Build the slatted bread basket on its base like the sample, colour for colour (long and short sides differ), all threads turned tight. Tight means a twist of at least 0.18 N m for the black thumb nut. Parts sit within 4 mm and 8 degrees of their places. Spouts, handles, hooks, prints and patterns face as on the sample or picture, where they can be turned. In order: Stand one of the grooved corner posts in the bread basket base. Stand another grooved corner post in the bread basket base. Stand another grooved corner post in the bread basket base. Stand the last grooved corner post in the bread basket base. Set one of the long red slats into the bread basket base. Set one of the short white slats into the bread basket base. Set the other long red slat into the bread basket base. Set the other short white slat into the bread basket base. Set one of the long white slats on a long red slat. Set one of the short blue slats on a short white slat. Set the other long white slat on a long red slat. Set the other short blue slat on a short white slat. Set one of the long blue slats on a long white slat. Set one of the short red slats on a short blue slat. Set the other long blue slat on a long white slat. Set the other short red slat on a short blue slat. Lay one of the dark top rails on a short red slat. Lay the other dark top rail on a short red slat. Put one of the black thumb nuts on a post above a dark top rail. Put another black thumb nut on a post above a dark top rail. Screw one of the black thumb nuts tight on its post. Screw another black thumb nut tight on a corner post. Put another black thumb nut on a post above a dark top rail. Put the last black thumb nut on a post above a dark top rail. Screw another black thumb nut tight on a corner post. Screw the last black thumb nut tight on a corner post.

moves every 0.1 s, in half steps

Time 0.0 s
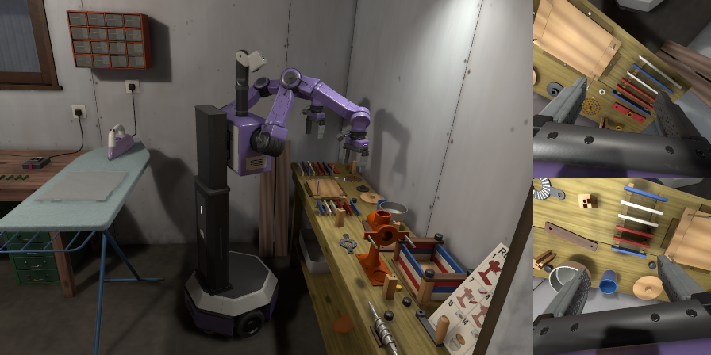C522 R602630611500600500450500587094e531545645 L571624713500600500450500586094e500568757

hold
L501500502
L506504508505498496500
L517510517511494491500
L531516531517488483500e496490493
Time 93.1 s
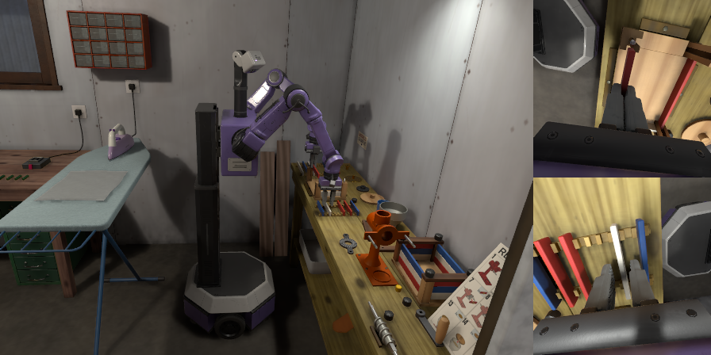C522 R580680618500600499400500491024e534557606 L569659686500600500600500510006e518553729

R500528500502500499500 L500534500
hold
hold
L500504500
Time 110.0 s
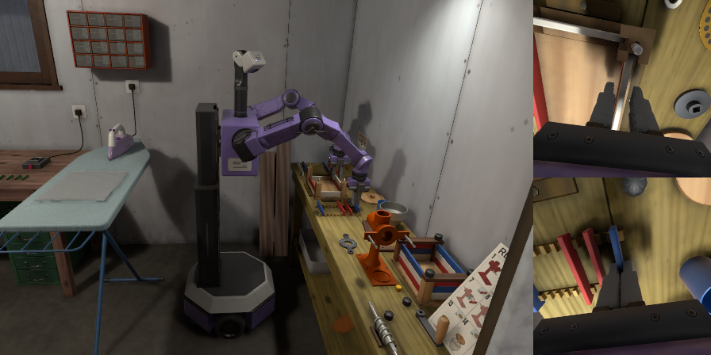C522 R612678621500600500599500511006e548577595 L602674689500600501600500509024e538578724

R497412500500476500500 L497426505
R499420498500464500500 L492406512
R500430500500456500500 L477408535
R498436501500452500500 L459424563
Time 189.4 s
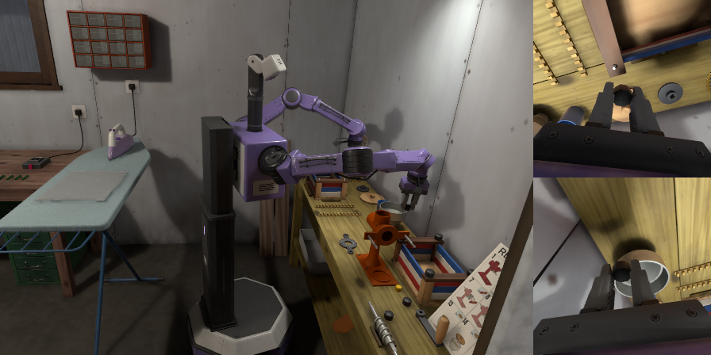C522 R647653567501598521400500506025e577588510 L610652658501600500535499594025e533567677

R443486618500448500500 L419492633500484503500
R439496624501448502500 L419496633501484502500e428458579
R436500626503448500500e525492555 L417496632501484502500
R436500626501450502500e527496561 L419496628500484500500
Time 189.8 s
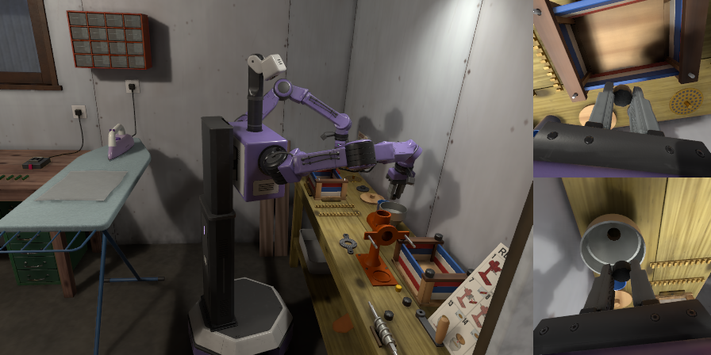C522 R639651586495598521403500477025e580585518 L598651679501600500527500596025e522560689

R435502628500450500500 L424496621498486501500
R436500626500450500500 L437498599500488503500
R436500626502448499500 L452500577500490503500
R438500625503448500500 L470500546501494502500
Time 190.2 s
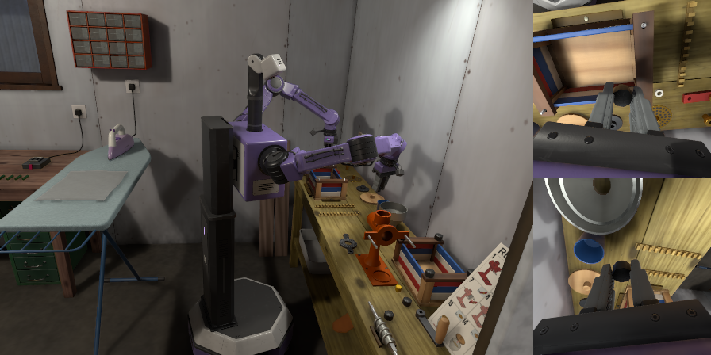C522 R628652606489598518413500451025e584584530 L587650696500600500520500598025e512557698

R438500625503448500500e520504593
R438502625501448502500e517510598
R438502625500450500500e512512605 L498500504
R436500626500450500500e506514610
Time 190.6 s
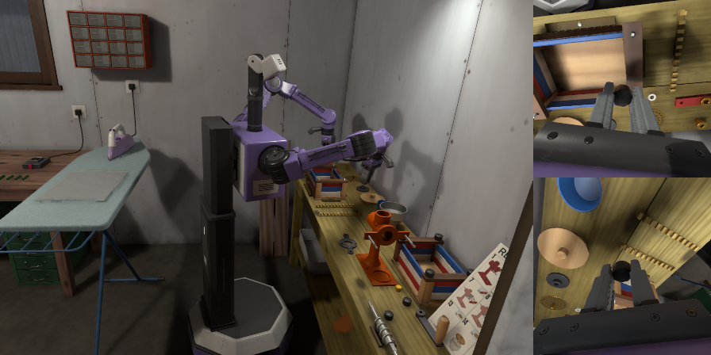C522 R620652623485598515428500431025e587584545 L585650699500600500519500598025e511557699

R438500625500450500500
R440500621503450500500
R443500613503454500500
R453500594503462500500
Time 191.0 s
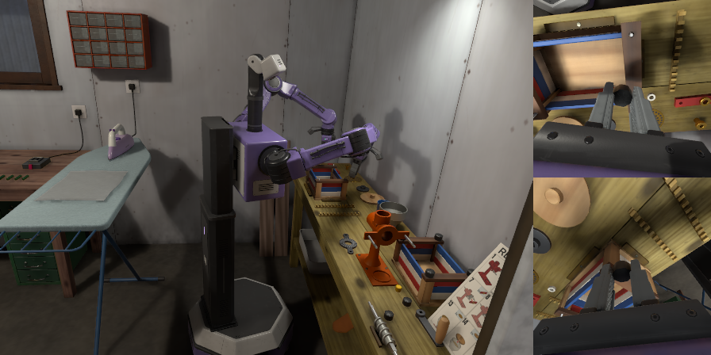C522 R609652645480598510452499412025e587587563 L585650699500600500519500598025e510557699

R464500572502470499500
R478500542
R487500522
hold
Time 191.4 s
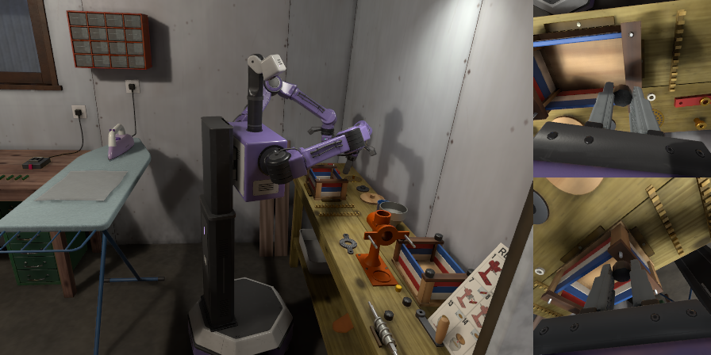C522 R605652654480598508464500407025e585589572 L585650699500600500519500598025e510557699

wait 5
L499498498
hold
hold
hold
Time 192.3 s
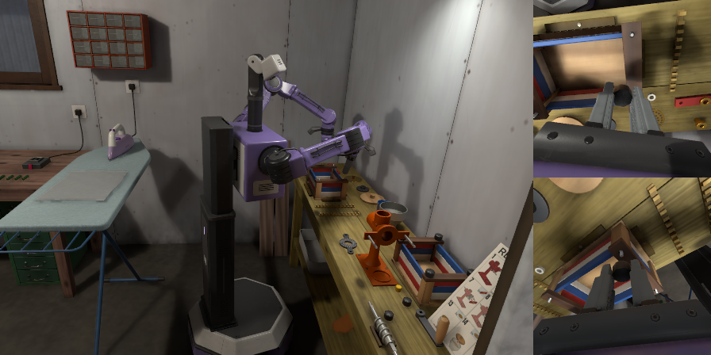C522 R605652654480598508464500407025e585589572 L585650699500600500519500598025e510557699

R502512499
R502526499
R502534499
R500534500
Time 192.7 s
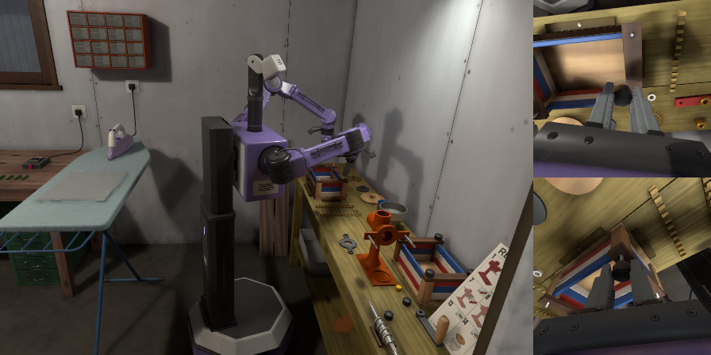C522 R605655654480598508464500407025e585590573 L585650699500600500519500598025e510557699

R500528500
R499524498
R499516498
hold
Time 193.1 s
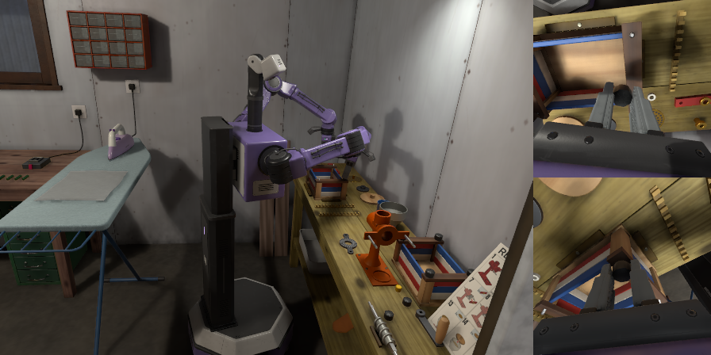C522 R605659654480598508464500407025e585591573 L585650699500600500519500598025e510557699

hold
hold
hold
R500502500 L481502503
R500504500500500500510 L460506508
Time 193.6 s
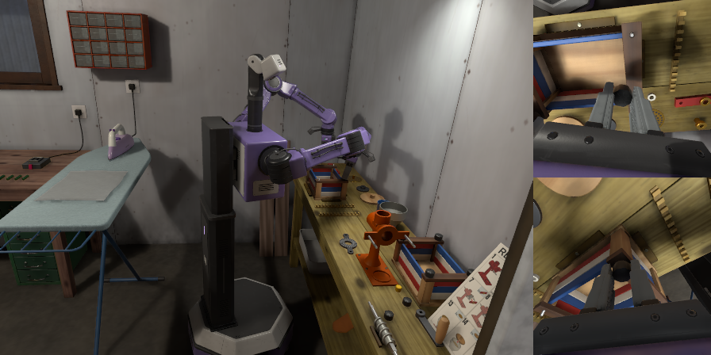C522 R605659654480598508464500407025e585592573 L585650699500600500519500598025e510557699

R500504500500500500509 L433510514
L415512517
R500500500498500494500e501502502 L415510517
R500502500494500487500 L429510512
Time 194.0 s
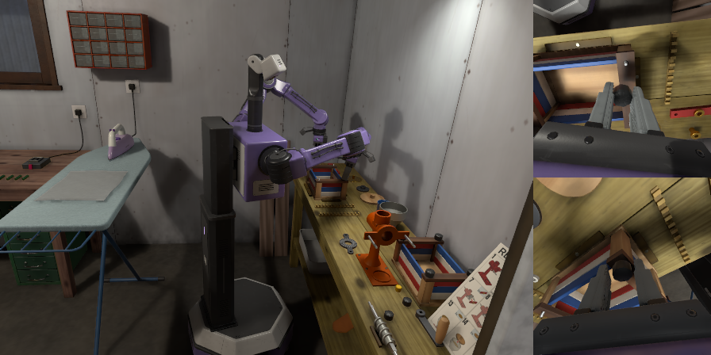C522 R605660654480598508464500407034e586592573 L573652702500600500519500598025e501553702

R500504500492500478500 L454506507
R500504500490500472500
R502502499490500472500
R500502500491492476500
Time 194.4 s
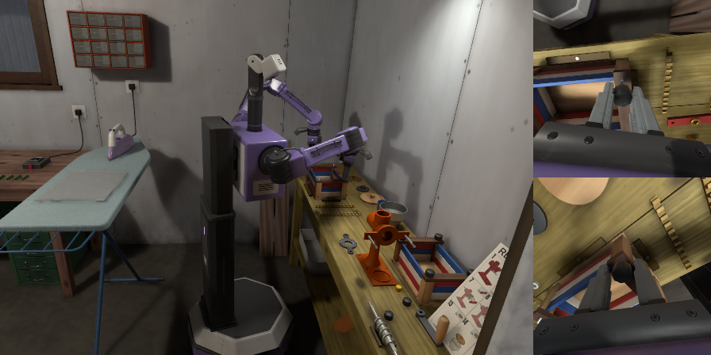C522 R605660654493600503464500407034e584589574 L568653702500600500519500598025e497552703

R500502500494456484500
R500500500498414491500
R500500500500380497500e514532491
R502500499502364499500
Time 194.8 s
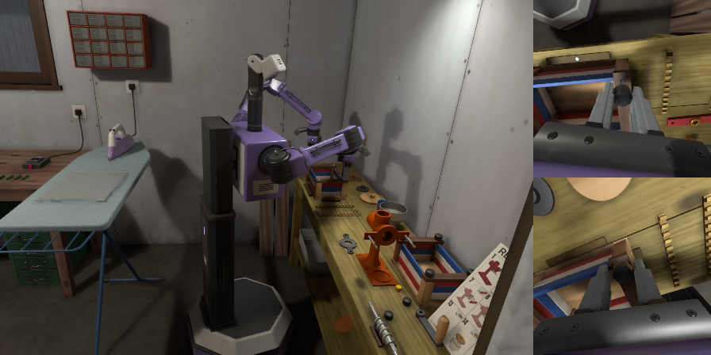C522 R605661654500600500498500400034e584589575 L568653703500600500519500598025e497552703

R502500499500358500500
R502500499500356500500e514542488
R500500500500356500500
R500500500500364500500
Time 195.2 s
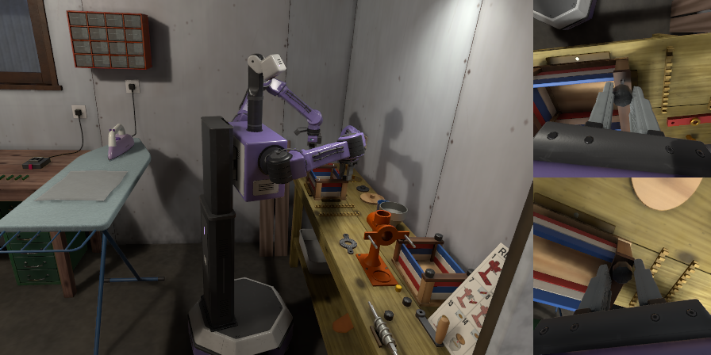C522 R605661654500600500569500428034e586596573 L568653703500600500519500598025e497552703

R500500500500400500500
R500500500500442500500
hold
R500500500500492500481
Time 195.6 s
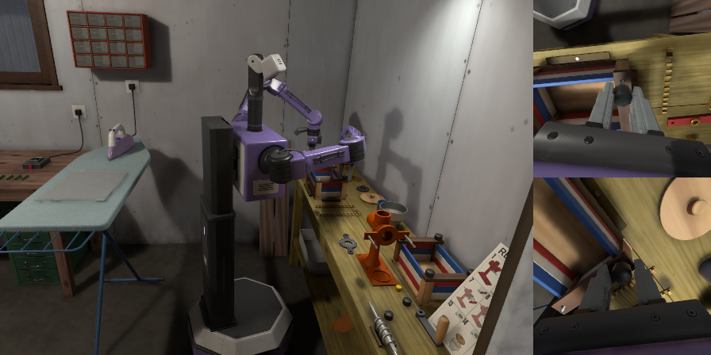C522 R605661654500600500593500464034e587599573 L568653702500600500519500598025e497552703

hold
R499500498500500500500
hold
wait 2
L498512501
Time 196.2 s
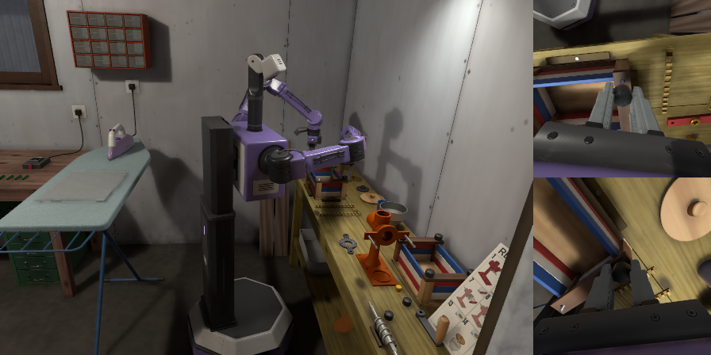C522 R605661654500600500593500464025e587599573 L568653703500600500519500598025e497552703

L497524500
R500500500 L497532500
L499532498e512512511
L500528500e511512509
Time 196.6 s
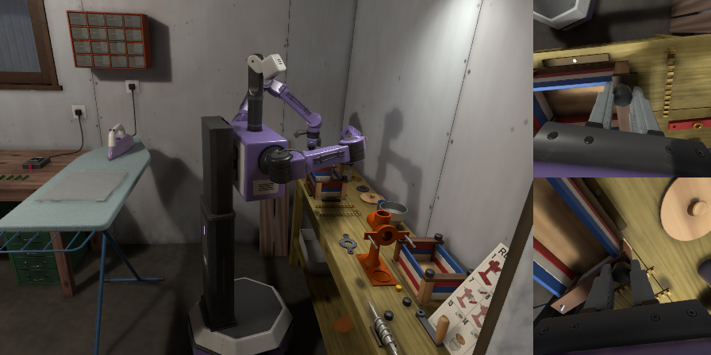C522 R605661654500600500593500464025e587599573 L567657703500600500519500598025e499553703

L500524500
L500518500
hold
hold
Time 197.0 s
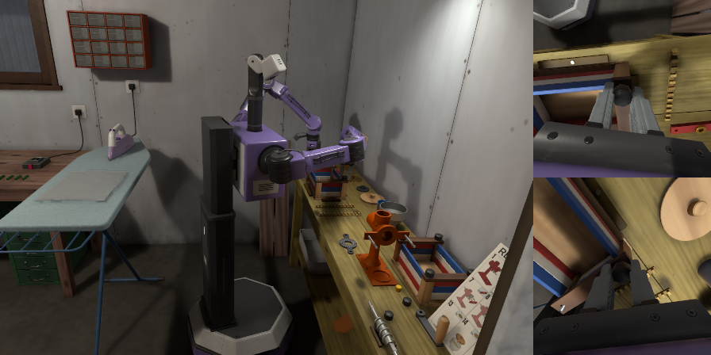C522 R605661654500600500593500464025e587599573 L567660703500600500519500598025e500555704

L500500500
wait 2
L500502500
R500502500500508500500 L500506500500506500500
R500502500500546500500e499496498 L500506500500542500500
R500502500500590500500 L500504500500582500500
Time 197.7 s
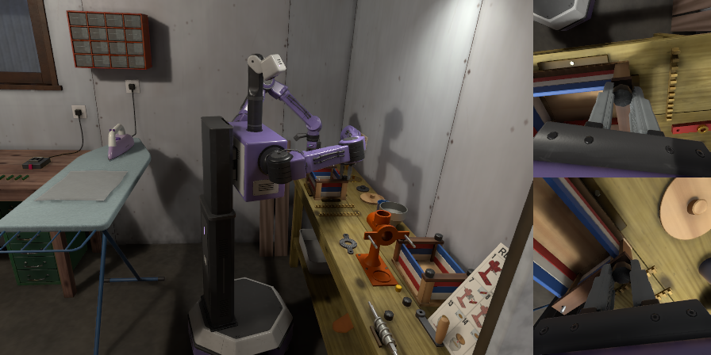C522 R605661654500600500591500459025e587598573 L567661703500600500523500597025e500555705

R500502500500628500500 L500502500500616500500
R500502500500644500500e490462503 L500500500500632500500
R500502500500650500500 L500500500500636500500
R500502500500652500500 L500500500500638500500e478552558
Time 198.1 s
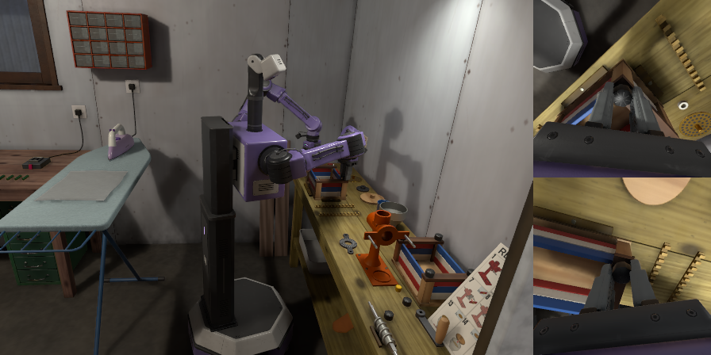C522 R605661654500600500542500409025e586593573 L567661703500600500578500562025e497561713

R500502500500652500500 L500500500500638500500
R500502500499648498500e483464511 L500500500500632500500
R500502500500622500500 L501500502500610500500
R500502500500592500500 L501500502500582500500
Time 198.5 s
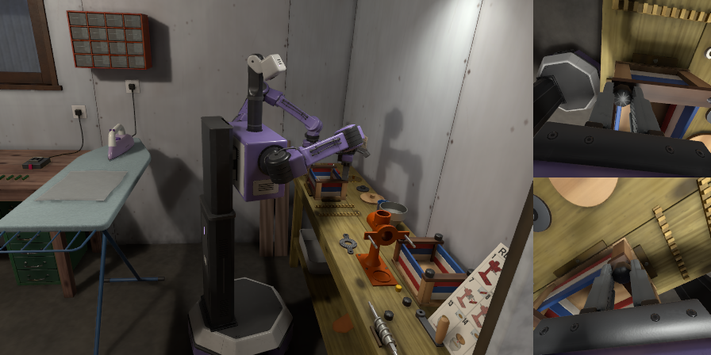C522 R605661654500600500464500407025e583587575 L567661703500600500600500495025e494569721

R500502500500566500500 L500500500500560500500
R500502500500554500500 L500500500500550500500
R500502500500550500500 L500500500500546500500
R500502500500556500500 L500500500500550500500e492522515
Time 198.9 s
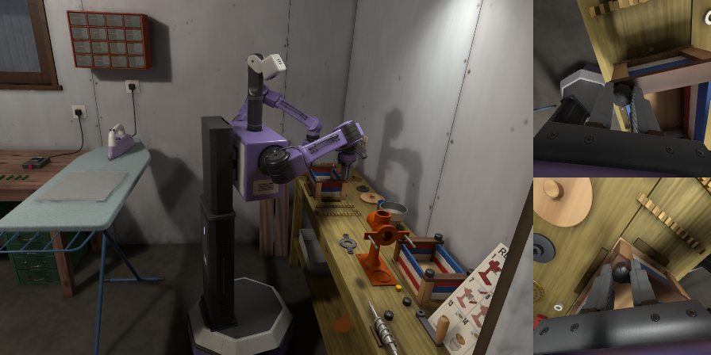C522 R605661654500600500435500424025e582584576 L567661703500600500594500465025e494572723

R500502500499580498500 L500500500500574500500
R500502500497610500500 L500500500500602500500
R500502500498634501500e475470521 L500500500500624500500
R500502500498646501500 L500500500500634500500
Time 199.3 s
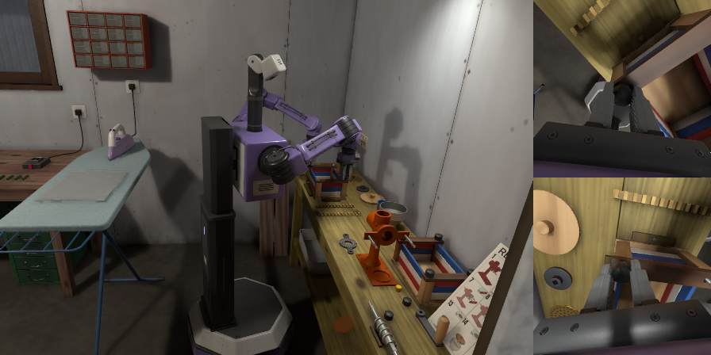C522 R605661654500600500409500458025e579580578 L567661703500600500573500432025e493577726

R500502500498652501500 L500498500500636500500
R500502500498652501500e466472528 L500498500500638500500e492540522
R501502502498652501500 L500498500500638500500
R501502502498652501500 L500498500500632500500
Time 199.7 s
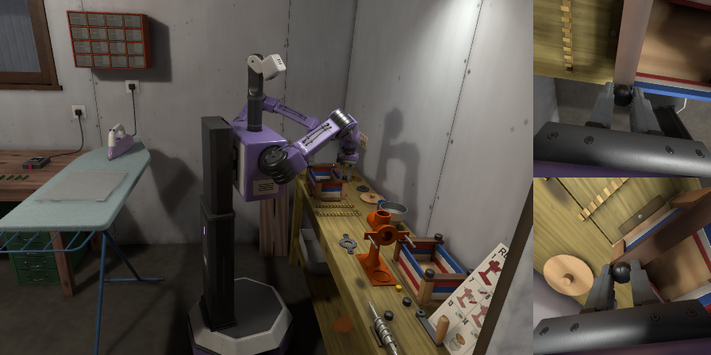C522 R605661654500600500411500546025e573575582 L567661702500600500498500400025e491583729

R500502500498652501500 L500498500500596500500
R500502500498652501500e463482531 L501498502500556500500
R502502499498652501500
R502502499500648500500e478492521
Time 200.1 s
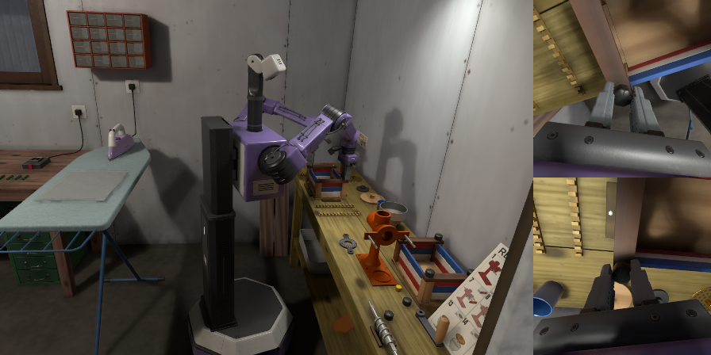C522 R605661654500600500474500597025e567571587 L567661703500600500457500410025e491586731

R502502499500622500500
R502502499500592500500e497500503
R502502499500566500500e503502497
R502502499500556500500
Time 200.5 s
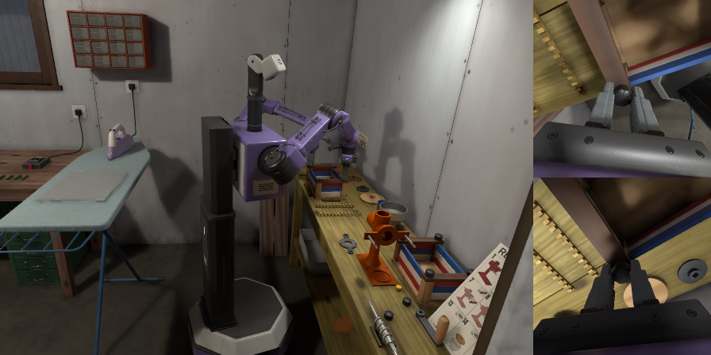C522 R605661654500600500532500595025e565571589 L567661703500600500456500410025e491586731

R502502499500552500500
R502502499500554500500e500500500
R502502499500580500500e505502496
R502502499500610500500e502500499
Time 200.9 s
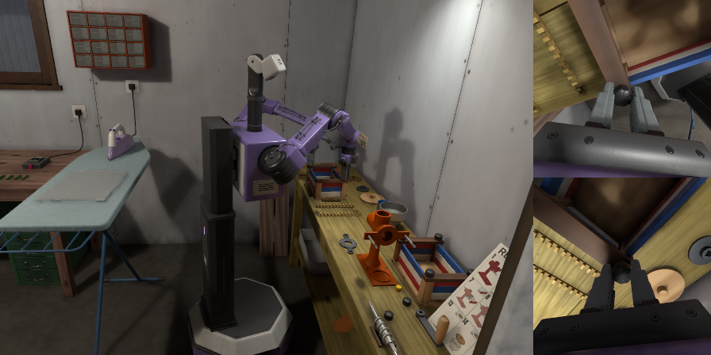C522 R605661654500600500560500580025e565571589 L567661703500600500456500410025e491586731

R500502497500634500500
R500502497500638500500
R500502497500604500500
hold
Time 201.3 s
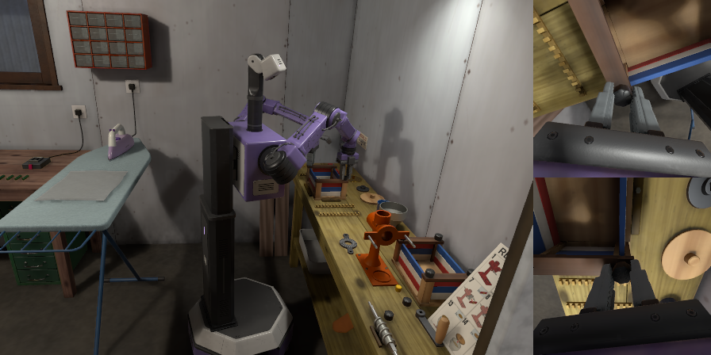C522 R605661654500600500598500522025e562570591 L568661703500600500457500410025e491585731

hold
hold
hold
R500502497500500500500
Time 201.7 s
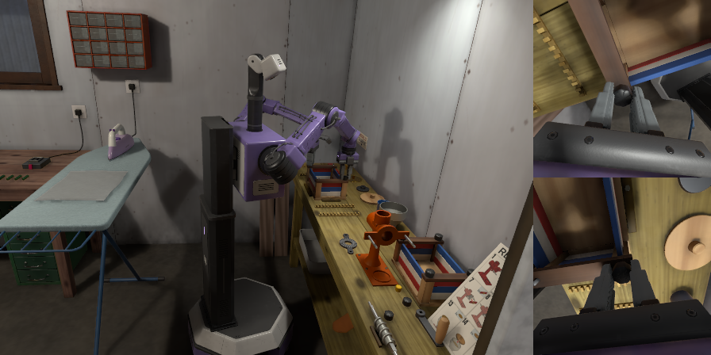C522 R605661654500600500599500511025e561569592 L568661703500600500457500410025e491585731

hold
hold
R500500500 L500500500
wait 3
R500500497500494500510 L499500498500494500510
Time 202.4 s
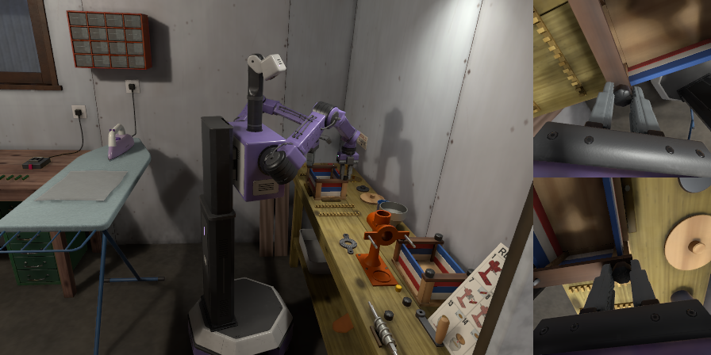C522 R605661654500600500599500511025e561570592 L568661703500600500457500410027e491586731

R500502497500482500508 L497498500500482500508
R500502497500446500500 L497498500500446500500
R499500498500406500500 L499498498500408500500
R500500500500376500500 L500500500500376500500
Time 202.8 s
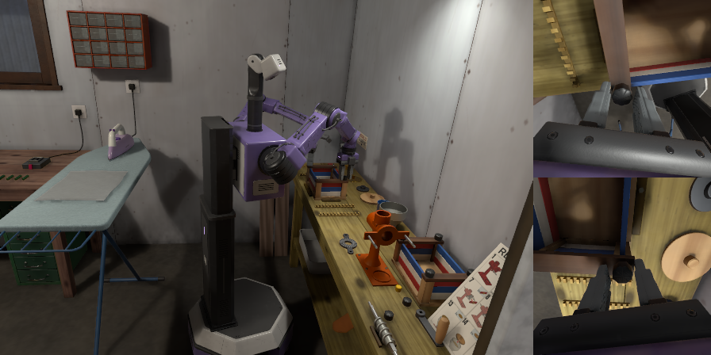C522 R605661654499600500594501533035e563570591 L567661703500600500478500403033e491584730

R500498500500362500500e538514471 L500500500500362500500e506466485
R500500500500358500500 L500500500500358500500
R500500500500356500500 L500500500500356500500
R500500500500356500500 L500500500500356500500
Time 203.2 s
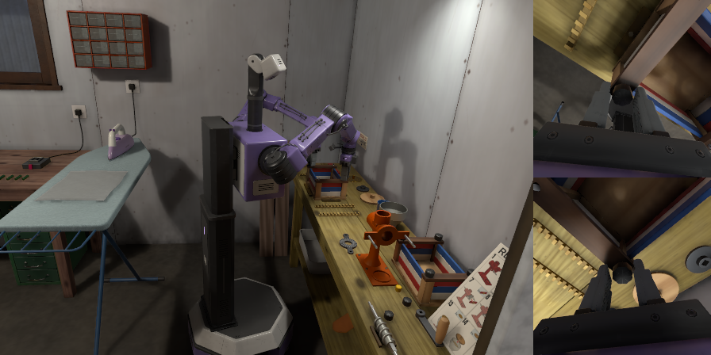C522 R605661654500600499537501593033e569572587 L567661703500600500559500419033e492578727

R502500499501356502500e538524468 L500498500500356500500e510456471
R502500499501356502500 L500498500500356500500
R502500499501356502500 L500498500500356500500
R500500500502356499500e534532472 L500500500500356500500e515452462
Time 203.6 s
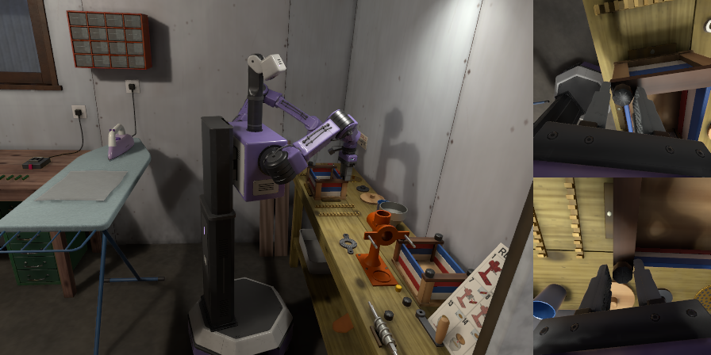C522 R605661654499600500460500592033e574576582 L567661703500600500599500485033e494570722

R500500500502356499500 L500500500500356500500
R500498500500358500500 L500500500500356500500
R500498500500358500500e529536478 L500498500500356500500e522450448
R500500500500356500500 L500498500500356500500
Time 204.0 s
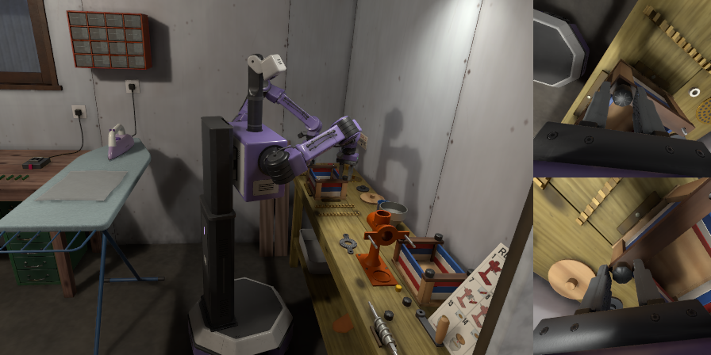C522 R605661654500600500407500537033e579581578 L567661703500600500581500559033e496562715

R500500500500356500500 L500500500500356500500
R500500500500356500500e524542482 L500500500500356500500
R500500500500356500500 L500500500500356500500
R500500500501356502500 L500498500500356500500
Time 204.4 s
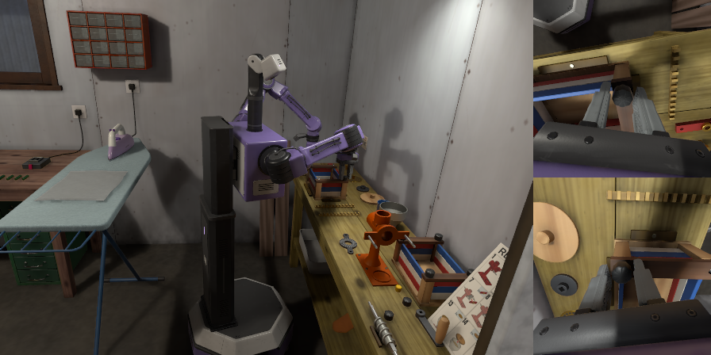C522 R605661654500600500405500469033e583587575 L567661703500600500525500597033e501555705

R502500499500356500500 L500498500500356500500e529468432
R500500500500356500500e515540487 L500498500500358500500
R500500500500356500500 L500500500500358500500
R500500500500356500500 L500500500500358500500
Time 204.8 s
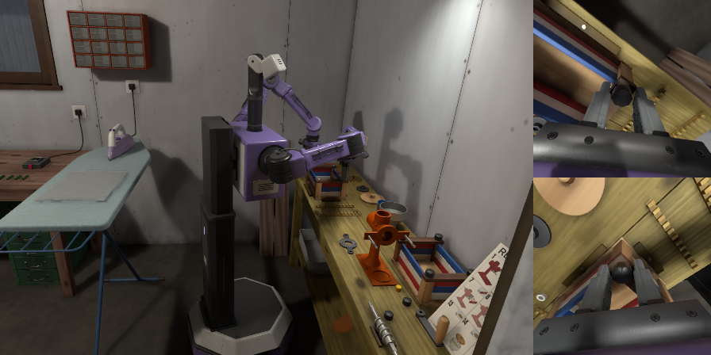C522 R605661654500600500464499407033e586593574 L567661703500600500441500581033e505550693

R500500500501358502500e511540491 L500500500500356500500
R500500500501358502500 L500500500500356500500
R499500498501356502500e510546494 L500500500500356500500
R500500500502356499500 L500500500500356500500
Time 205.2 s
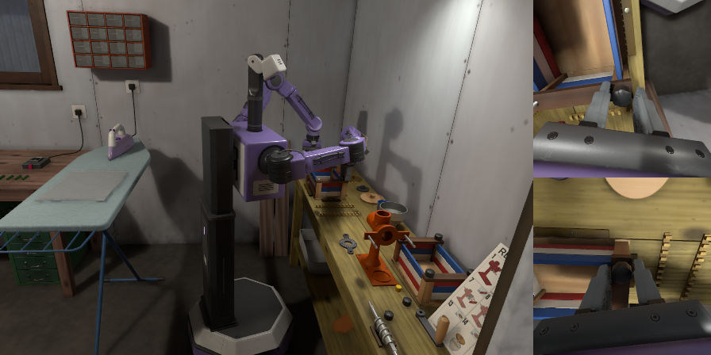C522 R605661654499600500540500408033e587600573 L567661703500600500401500515033e510548681

R500500500502364499482 L501500502500366500482
R500500500502406499500 L500500500500406500500
R500500500500460500500 L500500500500460500500
R500500500500532500500e500498500 L500500500500532500500
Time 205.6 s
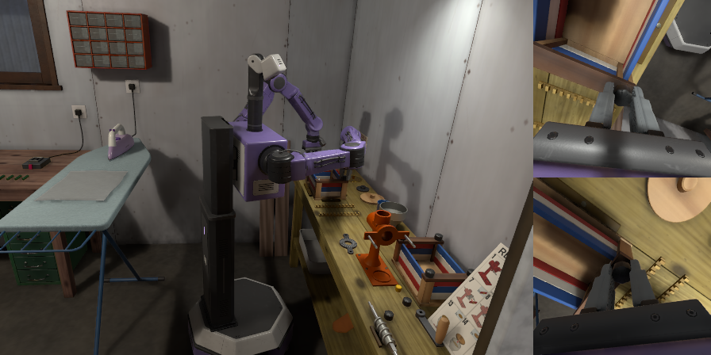C522 R605661654500600500578500437025e588604572 L567661703500600500405500467025e514548673

R500500500500590500500 L500500500500588500500
R500500500500628500500 L500500500500626500500
R500500500500646500500e493462504 L500500500500640500500e465502574
R502500499499652498500 L500498500500644500500
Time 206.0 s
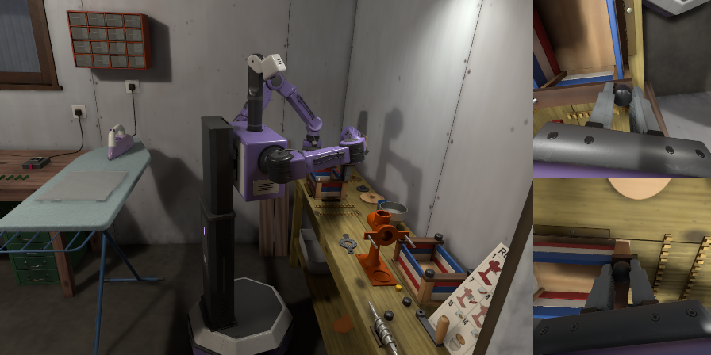C522 R605661654500600500523500403025e587600572 L567661703500600500405500531025e511548681

R502500499499652498500 L500498500500646500500
R502500499500652500500e489460509 L500498500500646500500
R502500499498652501500 L500498500500646500500
R502500499498652501500e486462512 L500498500500646500500
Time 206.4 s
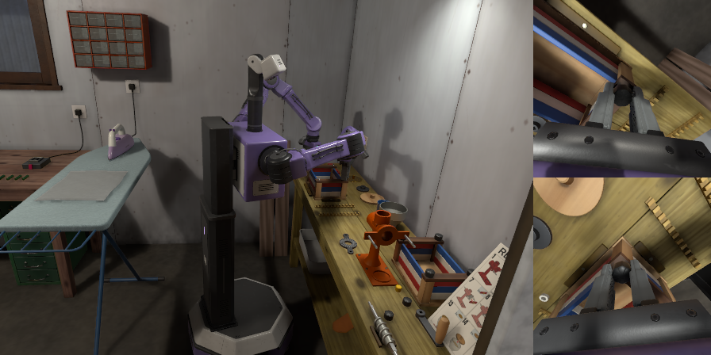C522 R605661654500600500444500417025e586593573 L567661703500600500455500590025e505550693

R502500499498652501500 L500498500500646500500
R500500497498652501500e483462514 L500498500500646500500
R499500498498654501500 L500498500500646500500
R499500498498654501500 L500498500500646500500e468548577
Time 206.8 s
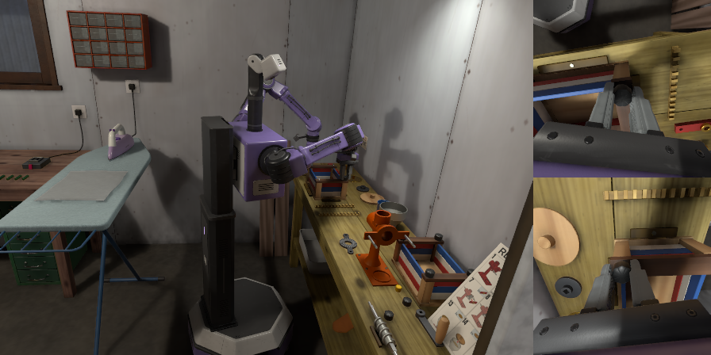C522 R605661654500600500403500476025e583587575 L567661703500600500524500597025e501555704

R499500498498652501500 L500498500500646500500
R499500498498652501500e474466522 L500498500500646500500
R499500498498652501500 L501498502500646500500
R499500498498652501500 L500498500500646500500
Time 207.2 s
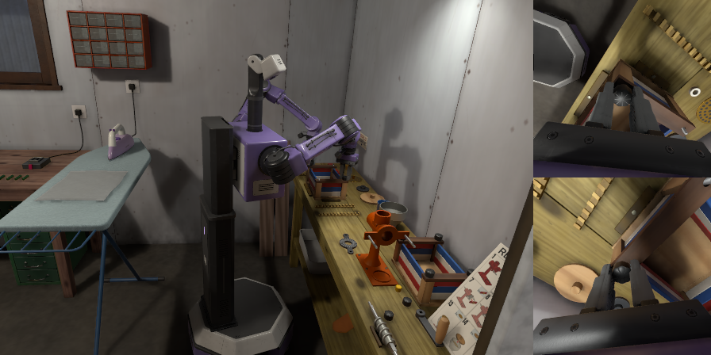C522 R605661654500600500423500564025e579580578 L567661703500600500591500542025e496563715

R499500498498652501500e469468526 L500498500500646500500
R499500498498652501500 L500498500500646500500
R499500498500652500500 L500498500500646500500e483554543
R499500498500652500500 L500498500500646500500
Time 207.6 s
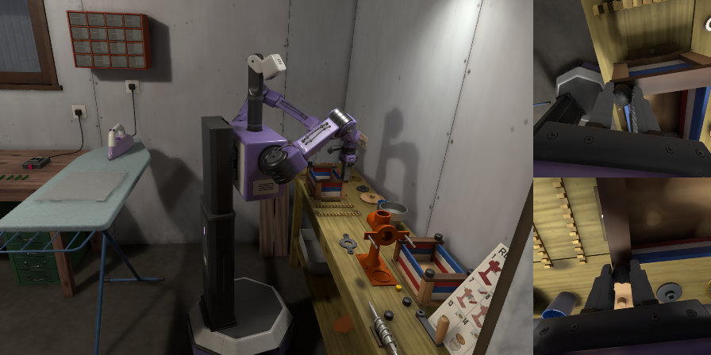C522 R605661654500600500495500600025e573575583 L567661703500600500593500464025e494571723

R500500500500652500500e463478528 L500498500500646500500
R500500500500652500500 L500498500500646500500
R500500500500654500500 L500498500500646500500
R502500499500652500500 L500498500500646500500
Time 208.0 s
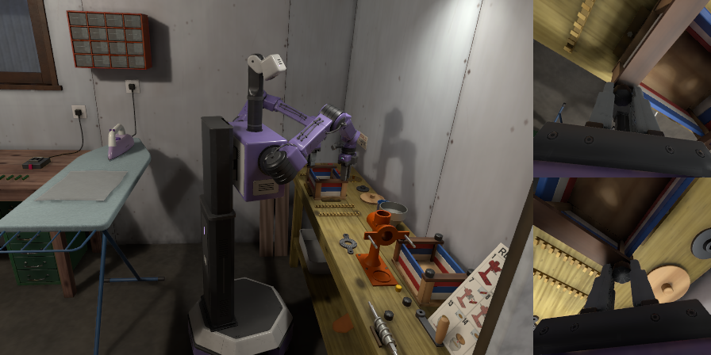C522 R605661654500600500571500571025e567571588 L567661703500600500539500408025e492579727

R502500499500646500500e463488528 L499498498500646500500e491542521
R502500499500606500500 L499498498502646499500
R502500499500562500500 L500498500502640499500
L500498500500602500500
